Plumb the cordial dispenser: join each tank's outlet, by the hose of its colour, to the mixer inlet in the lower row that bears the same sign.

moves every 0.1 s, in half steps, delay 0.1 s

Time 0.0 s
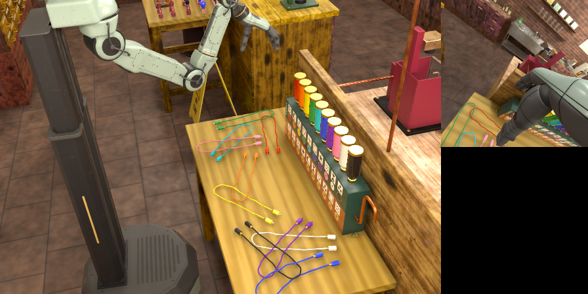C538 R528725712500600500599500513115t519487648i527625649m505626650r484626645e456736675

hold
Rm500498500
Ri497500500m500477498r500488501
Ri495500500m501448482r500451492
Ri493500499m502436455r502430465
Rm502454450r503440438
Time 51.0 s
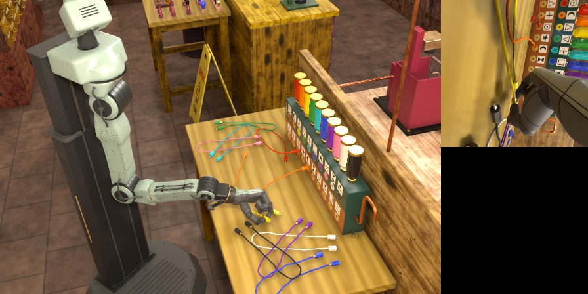C538 R525824557560556442569500572002t522541628i524571631m508554576r486551568e391806590

R505436562498484501500t502509496i502489494m500501498r500501498
R509444577498480501500t502510495m500500499
R509458589499478503500t503512494i503487492r500500501
R509468594499478503500t502515493i503485491m500500501
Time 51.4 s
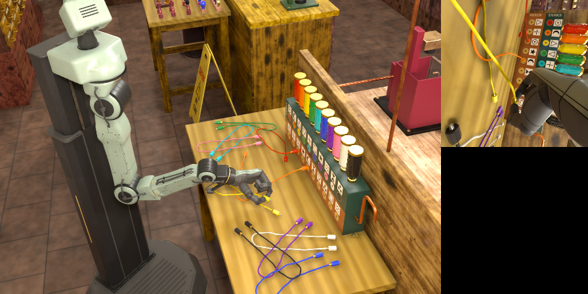C538 R526811572566555449560502580002t522541628i524571631m508554574r486552566e393806589

R511474597498478501500t503517492i504483490m500500501
R512480599498478501500t503519490i504481488
R512486599498478501500t503517492i504483490
R512490599498478501500t503519490i504481488
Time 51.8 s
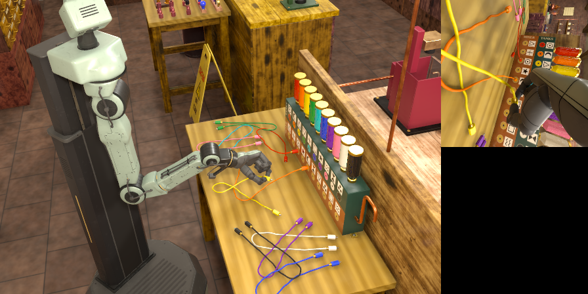C538 R529806594573555459546505589002t522541628i524570631m508554575r486552567e398806588

R513496601498478501500t503520489i504480487
R515498600500476500500
R515502600500476500500
R516504599498478501500
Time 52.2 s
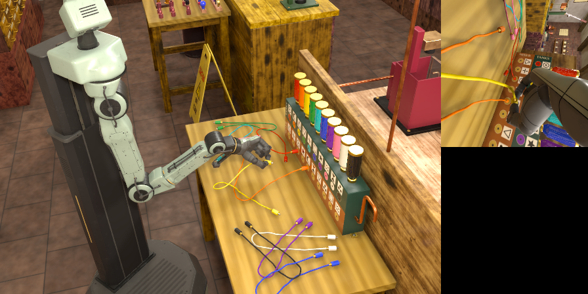C538 R532805617578555471531506595002t522541628i526570631m508554575r486552567e404806589

R518506598498478501500
R518508598498478501500
R521512598500476500500
R523516597500476500500
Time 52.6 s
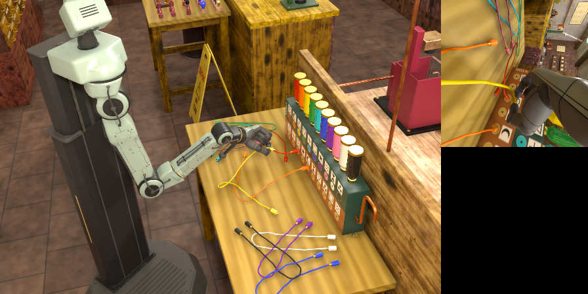C538 R536806639582555483515509598002t522541628i526570631m508554575r486552567e413805593

R525522594498478501500
R527524593498478501500
R532528590500476500500
R536532585499476498500
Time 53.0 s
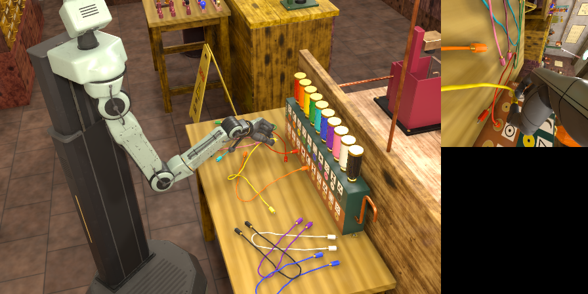C538 R541811661583555495499511599002t522541628i526570631m508554575r486552567e422802600

R539536570497478499500
R538536552498480501500
R532530533500482500500
R525524516500486500500
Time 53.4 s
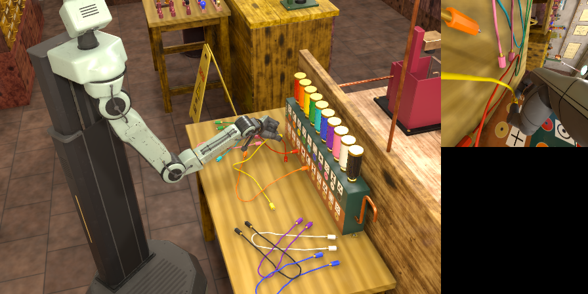C538 R549819676583555507483513598002t522541628i526570631m508554575r486552567e433798606

R516514505500492500500
R507506501500496500500t503518491i502482488
Rt504516492i502483489
Rt503511495i501487492m500500499r500500499
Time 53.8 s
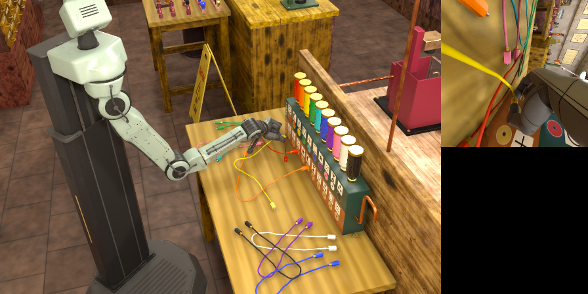C538 R552821678583555512478513597002t522541628i526570631m508554575r486552567e437796607

Rt503508497i501491495
hold
Rt501508496m500500501
hold
